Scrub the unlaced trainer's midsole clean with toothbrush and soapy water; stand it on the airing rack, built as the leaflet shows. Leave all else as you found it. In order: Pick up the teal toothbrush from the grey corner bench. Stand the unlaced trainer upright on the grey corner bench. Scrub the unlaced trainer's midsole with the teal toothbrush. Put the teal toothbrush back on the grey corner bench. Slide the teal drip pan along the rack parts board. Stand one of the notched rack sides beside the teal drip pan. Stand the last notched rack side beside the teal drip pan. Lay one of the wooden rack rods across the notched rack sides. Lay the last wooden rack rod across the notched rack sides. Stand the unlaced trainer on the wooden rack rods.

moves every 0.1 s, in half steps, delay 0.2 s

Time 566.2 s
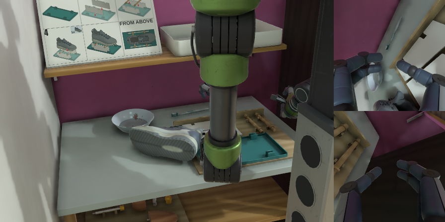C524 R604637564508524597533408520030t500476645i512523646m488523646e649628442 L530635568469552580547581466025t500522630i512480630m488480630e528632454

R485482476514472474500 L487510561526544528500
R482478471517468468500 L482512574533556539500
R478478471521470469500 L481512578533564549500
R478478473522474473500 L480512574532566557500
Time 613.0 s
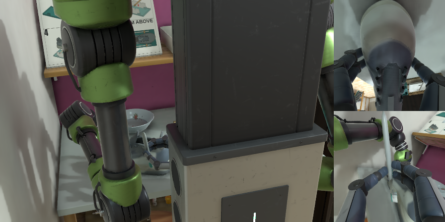C524 R479636477404492528529459587004t500490645i512511645m488511646e603623423 L447659512535593510508486599082t500548645i512446647m488452647e467633417

hold
hold
hold
R506506513491500489500
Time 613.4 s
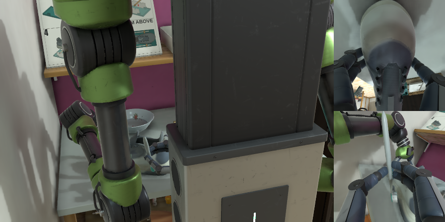C524 R479638477404493527528459587004t500490645i512511645m488511646e603623422 L447659512535593510508486599082t500548645i512446647m488452647e467633417

R510512530483498477500
R517522553472498466500
R519528565469496459500
R515524565475498464500
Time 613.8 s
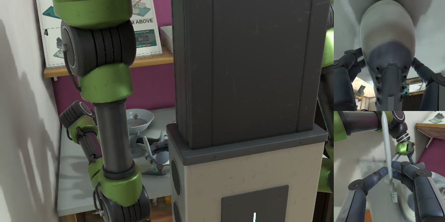C524 R480639480404502527524462589004t500490645i512511645m488511646e601623421 L447659512535593510508486599082t500548645i512446647m488452647e467633417

R506518555483498475500
R500512542492500487500
R496506530
R492502517t500519491m500484493
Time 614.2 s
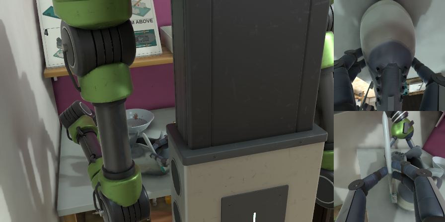C524 R482644490406523524516471594004t500490645i512511646m488511645e590627424 L447659512535593510508487599082t500548645i512446647m488452647e467633417

R484500510500504500500
R475500507500522500500
R467500505500542500500
R461500505502552500500
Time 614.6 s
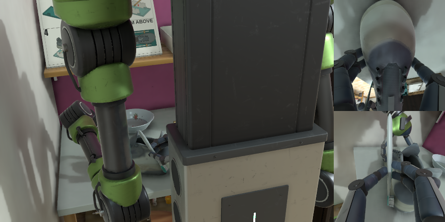C524 R481645493406525524516471594004t500490645i512512646m488509645e587629427 L447659512535593510508487599082t500548645i512446647m488452647e467633417

R455498506502548500500m500487494 L502498498
R453496507502536500500
R446496509504524501500
R444498508
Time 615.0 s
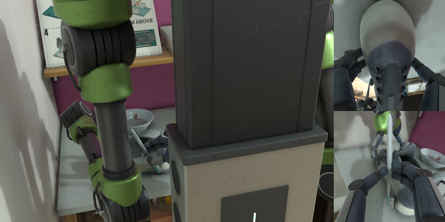C524 R474645495417526549542471586004t500489645i512512646m488509645e595627429 L447659512535593510507487599082t500548645i512446647m488452647e467633417

R443500506506504499500
R445500506506498499500
R449500503506492499500
R458502500504484499500
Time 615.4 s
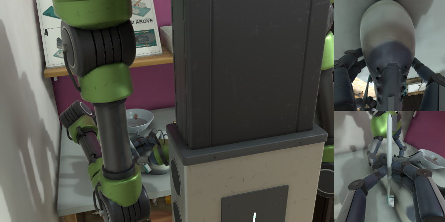C524 R465645496421525556548469582004t500489646i512512646m488509645e593629437 L447659512535593510507487599082t500548645i512446647m488452647e467633417

R466500497502476498500
R472498498500474500500
R482498496500476500500
R494498497500490500500t500520489i500483492
